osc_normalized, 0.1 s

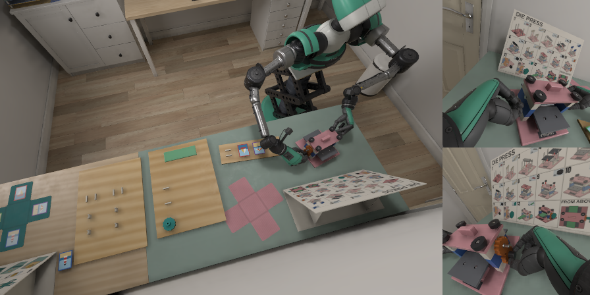R 530 -439 39, -3 79 -61, 100 3 0, 5, tips 15 32 124, 16 61 125, 6 44 73, -10 40 65, -21 39 59. L 504 -246 63, 8 -82 -57, -99 -10 0, 0, tips 15 -40 123, 23 -48 125, 6 -49 125, -10 -41 61, -21 -41 55. Base. Camera 747 -967 1021, -40 16 -90, 44 90 -4

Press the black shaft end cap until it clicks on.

[0.002, -0.003, 0.002, 0.000, 0.000, 0.000, 1.00, 0.000, 0.000, 0.000, 0.000, 0.000, 0.000, 0.000, 0.001, -0.008, 0.000, 0.000, -0.008, 0.002, 0.003, -0.012, 0.000, 0.000, 0.000, 0.000, 0.000, 0.000, 1.00, 0.000, 0.000, 0.000, 0.000, 0.000, 0.000, 0.000, 0.000, 0.000, 0.000, 0.000, 0.000, 0.000, 0.000, 0.000, 0.000, 0.000, 0.000]
